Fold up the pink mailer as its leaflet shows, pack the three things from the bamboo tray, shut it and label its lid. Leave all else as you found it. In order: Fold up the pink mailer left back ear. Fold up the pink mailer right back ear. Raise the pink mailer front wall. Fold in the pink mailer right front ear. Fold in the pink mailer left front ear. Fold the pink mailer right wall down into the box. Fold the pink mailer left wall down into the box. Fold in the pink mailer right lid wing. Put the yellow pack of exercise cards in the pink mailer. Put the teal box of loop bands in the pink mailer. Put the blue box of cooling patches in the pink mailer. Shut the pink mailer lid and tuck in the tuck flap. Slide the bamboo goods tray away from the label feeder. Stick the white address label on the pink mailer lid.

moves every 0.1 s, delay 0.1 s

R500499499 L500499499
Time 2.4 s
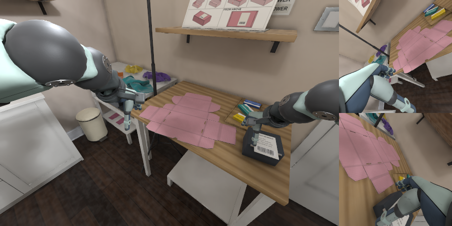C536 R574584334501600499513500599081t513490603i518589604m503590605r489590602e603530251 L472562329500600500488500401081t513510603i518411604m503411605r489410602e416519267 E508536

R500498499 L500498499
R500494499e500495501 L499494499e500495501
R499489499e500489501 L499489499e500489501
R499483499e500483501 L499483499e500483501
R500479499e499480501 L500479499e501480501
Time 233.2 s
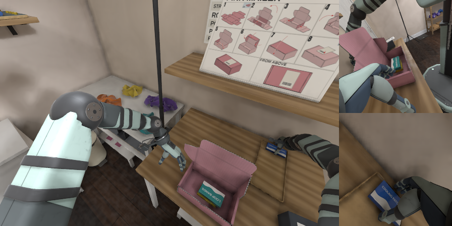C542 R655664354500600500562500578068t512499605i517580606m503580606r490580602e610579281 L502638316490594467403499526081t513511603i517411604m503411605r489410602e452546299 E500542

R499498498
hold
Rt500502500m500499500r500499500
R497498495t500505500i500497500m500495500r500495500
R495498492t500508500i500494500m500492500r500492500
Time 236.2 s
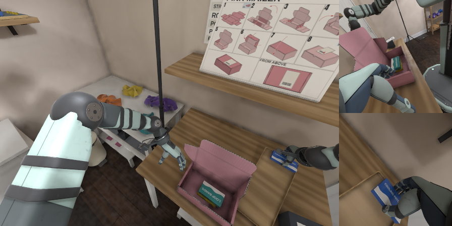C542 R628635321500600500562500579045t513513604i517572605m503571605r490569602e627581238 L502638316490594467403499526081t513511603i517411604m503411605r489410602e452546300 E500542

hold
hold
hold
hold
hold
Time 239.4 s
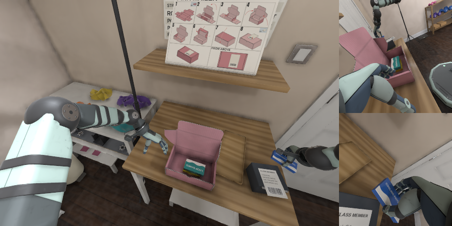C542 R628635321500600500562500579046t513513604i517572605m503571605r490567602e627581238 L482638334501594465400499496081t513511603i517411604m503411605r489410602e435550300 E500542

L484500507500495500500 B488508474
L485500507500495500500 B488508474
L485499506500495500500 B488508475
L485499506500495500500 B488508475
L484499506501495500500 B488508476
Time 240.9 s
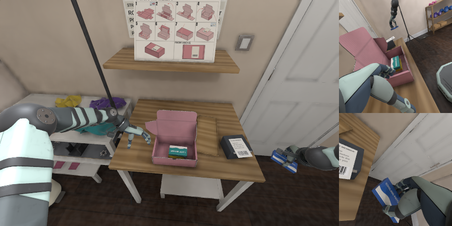C542 R628635321500600500562500579046t513513604i517572605m503571605r490567602e628581238 L461638343509594466404499472081t513511603i517411604m503411605r489410602e422552298 E500542

L490499502501497499500 B493505486
L491499501501497499500 B494504487
L492499501500498500500 B495503489
L494500501500498500500 B496503490
L495500500 B496503492
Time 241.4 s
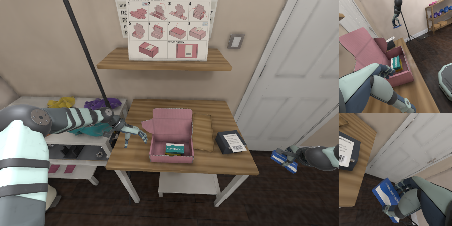C542 R628635321500600500562500579046t513513604i517572605m503571605r490567602e628581238 L457638344511594467406499467081t513511603i517411604m503411605r489410602e419553297 E500542

L495500499500499500500 B497502493
L495499499500499500500 B497501495
L497499499 B498501496
R500499499
hold
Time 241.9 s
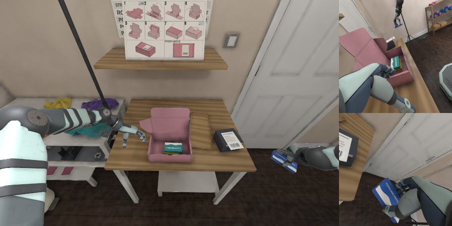C542 R628635321500600500562500579046t513513604i517572605m503571605r490567602e628581238 L456638344511594467406499466081t513511603i517411604m503411605r489410602e419553297 E500542

hold
hold
hold
R477499504500496500500 L496497504498490494500t500498501i500505502m500501500r500502500
R454500510500492500500e498460523 L493494509495480488500t500495502i500510502m500505500r500505500
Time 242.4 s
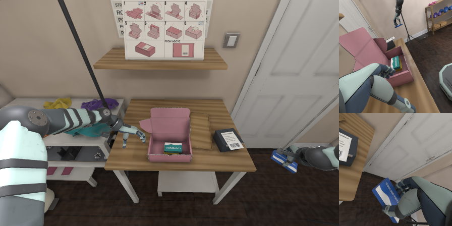C542 R625635322500600500560500580046t513513604i517572605m503571605r490567602e627579239 L455637345515593467408501462081t513511603i517412604m503411605r489410602e416553296 E500542

R441500513500490500500e493452532 L489494512494476485500t500492501i500509501m500508500r500508500
R440501513500490500500e487454538 L488495511494476486500t500495501i500505500m500505500r500505500
R444501513500490500500e481457542 L490495510494475486500t500495500i500502500m500505500r500505500
R445502512500490501500 L491495509494475486500t500498500m500501500r500504500
R444501512500490501500 L490495508495476486500t500488501i500507500m500504500
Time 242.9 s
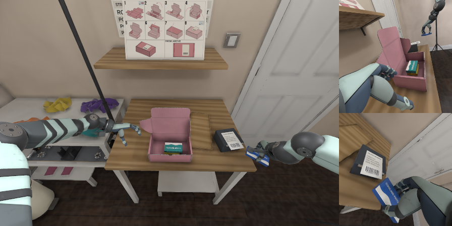C542 R597636329501600500545500589046t513513604i517572605m503571605r490567602e620556258 L452634351552581472436515425069t513502605i517421606m503419605r489419602e403561289 E500542

R444501513500490501500 L489496507495476486500t500499500i500500499m500502500
R444501513500490500500 L489497506494475485500t500494500i500502500m500503500
R444501513501490500500 L489498506494476485500t500503499i500496500m500501500
R444501512501490501500 L490499505495476486500
R445502511500490501500e463496534 L491500505494476486500
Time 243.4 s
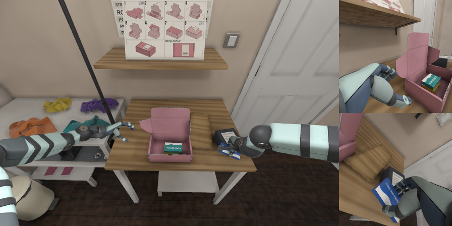C542 R571637335501600500530500595046t513513604i517572605m503571605r490567602e606547276 L448633355576564491474518405063t513497605i517423606m503421605r489421602e394566282 E500542

R445501508500490500500e462498531 L494498512494476486500t500502500
R444501504500490500500 L496498522495477486500
R444501500500490501500 L501497535495478487500
R444502497500490501500 L504498544495478488500
R444502497500490500500 L507498548495478488500
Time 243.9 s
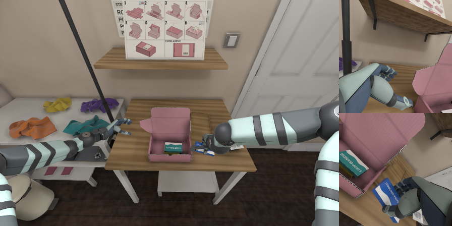C542 R538638338500600500511500599046t513513604i517572605m503571605r490567602e581544294 L446631371587542524523508403066t513500605i517421606m503421605r489421602e394573282 E500542

R446502501500491500500e458504517 L508499544495480489500
R450501510501494501500e461508515 L506499528497487493500
R457502518501497501500e463511513
R462503525e465512510 L501498500
R466504529500499500500e467516509
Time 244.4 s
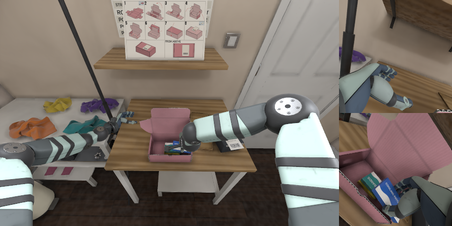C542 R513640345500600500501500600046t513513604i517572605m503571605r490567602e560548300 L448631384585534539542500409066t513500605i517421606m503421605r489421602e400577288 E500542

R473513527
R481524521
R491532511t501530491i500482498m500490497r500497500
R498532503
R501526499
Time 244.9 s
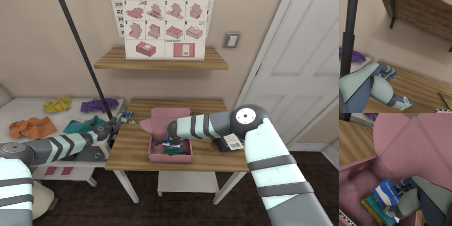C542 R504650354500600500501500600045t513513604i517572605m503571605r490567602e550557304 L448631384585534539542500409066t513500605i517421606m503421605r489421602e400576288 E500542

R501518498
R502511498
R503509497
hold
hold
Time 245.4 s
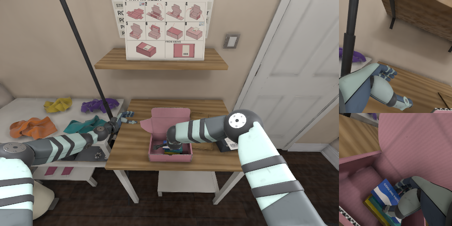C542 R504655356501600502501498600045t513513604i518571605m503571604r490567601e549562306 L448631385585534539542500409066t513500605i517421606m503421605r489421602e400577289 E500542

Rt502529492m501490499
hold
L502500500
hold
L502499500
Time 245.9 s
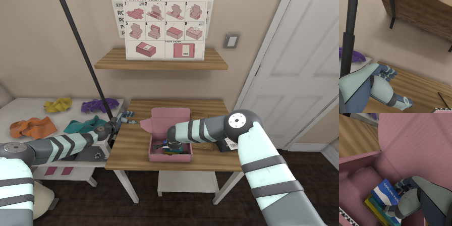C542 R504655356501600503501497600045t514513604i518571606m504571605r490567601e548562306 L448631385585534539542500409066t513500605i517421606m503421605r489421602e400577289 E500542

L502499500
hold
hold
L518500501
R502509496 L533500501
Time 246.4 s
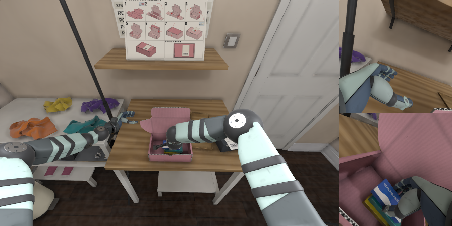C542 R504655356501600503501497600045t514513604i518571606m504571605r490567601e548562306 L449631385585534539542500409066t513500605i517421606m503421605r489421602e400577289 E500542

L534499493
L523499483
L513499476500501500500
L510499475500503499500
L513498477501506498500
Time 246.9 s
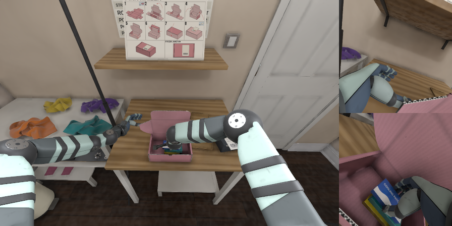C542 R503655356501600503501497600045t514513604i518571606m504571605r490567601e548562306 L461631378586534538541500409065t513499605i517421606m503421605r489421602e402575291 E500542

L519498480502508496500
L524496486503510491500t500503499
L528494492503511487500t501505499
L531494499503513486500t501508499
L532494503503515487500t501509499
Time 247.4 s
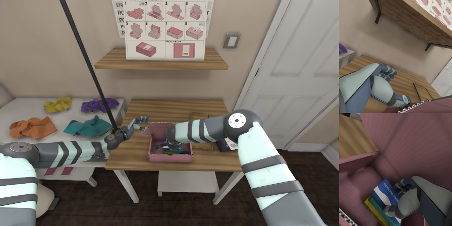C542 R504655356501600503501497600046t514513604i518571606m504571605r490567601e548562306 L474628371596517523523500403062t513496605i517421606m503421605r489421602e403580292 E500542

L530495503502516489500t500508499
L528496502501516490500
L519498501500510494500t499505499
L509500500500504498500
Lt499502500
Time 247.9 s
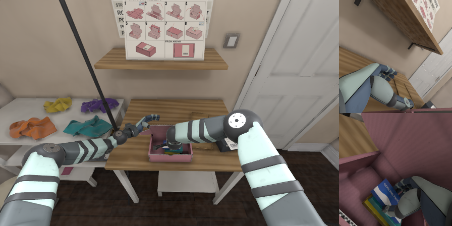C542 R503655355501600503501497600046t514513604i518571606m504571605r490567600e548562305 L484626371600504502502500400068t513502604i517421606m503421605r489421602e411587296 E500542

Lt499502500
Rt501523495i500486499m500492499 L501500502t499501500
R502505496t500508499i500495500m500497500r500499500 L499500511t499500500
R502501496t500499500i500501500m500501500r500501500 L496500520t499499500
R502500497 L493501524t498499500
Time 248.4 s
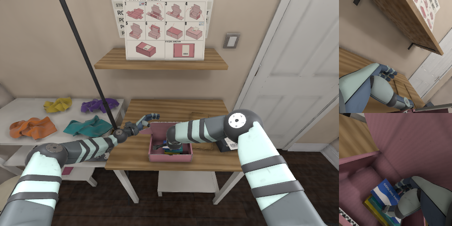C542 R503655355501600502501498600048t514512605i518573606m503572605r490567600e548562305 L483626375600504502502499400069t513503604i517421606m503421605r489421602e413589297 E500542

Ri500501500m500501500 L491499523500498501500t498499500
Rt500500499r500502501 L486499516499493505500t499498500
Rt500498500i500503500m500503500r500504501 L481500511499488508500t501498500
R502497496t500492500i500507500m500507500r500508501 L477501507498485511500
R501494496t499488500i500511500m500511500r500514501 L477503506498485511500
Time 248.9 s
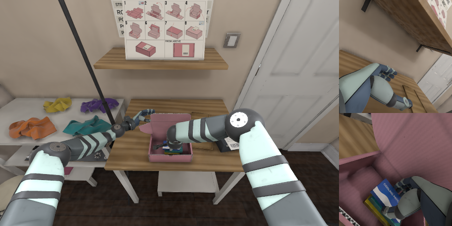C542 R503655354500600501501499600053t514510604i518576606m503575605r490569601e549561305 L476627383598512513514499401066t512500604i517421606m503421605r489421602e414588297 E500542

R501492497t499487500i500510500m500510500r500517501 L476503504498485511500e486481493
R501491497501500500500t499489500i500507499m500510500 L475505501497486511500e486484492
R502490501508500500500i500504499m500505500r500505500 L475505497498487510500
R502490504515500500500i500503499m500502500 L476506495498489509500
R501490506518500500500i500501500m500499500 L485504496499493506500
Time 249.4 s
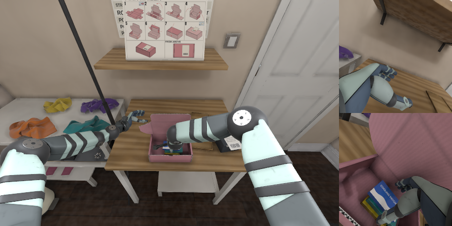C542 R504651354500600508501492600081t512493604i518588605m503588606r490586602e549559304 L462631385588531536538499408066t513500604i517421606m503421605r489421602e406578293 E500542

R501490506519500500500i500499500e494504500 L495501498
R502490506519500500500i500498501e492508501
R502492505519500500500i500498501
R501492505520500500500m500501499
R501494504520500500500
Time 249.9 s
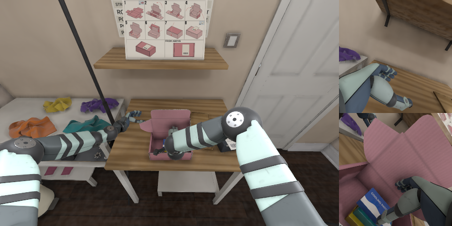C542 R504645359500590544500456590080t512493604i518586605m503586606r490586602e544561304 L459631385585534540542500409066t513500604i517421606m503421605r489421602e404576292 E500542

R501497503520501500500
R501500501519501500500
R501504500513500500500
R501507499508500500500m500500501
R501509499m500499501
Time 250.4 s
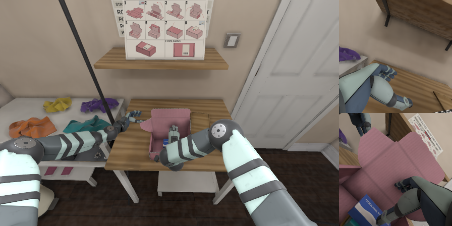C542 R504645361500576565500435576080t512493604i518585606m503587605r490586602e540571305 L459631385585534540542500409066t513500604i517421606m503421605r489421602e404576292 E500542

R501510498m500499500
R501509499500500500500
hold
R502508501t502495499
Rt502494498
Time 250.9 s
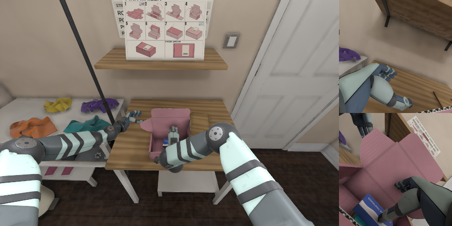C542 R503646362500574567500433574076t511497605i518585606m503586605r490586602e539574306 L459631386585534540542500409066t513500604i517421606m503421605r489421602e404576293 E500542

Rt503493498
Rt503492498
R502508502499500500500t503491498 L501500500
R502509504495500500500t503491498
R502510505492501500500t503490497 L502500495
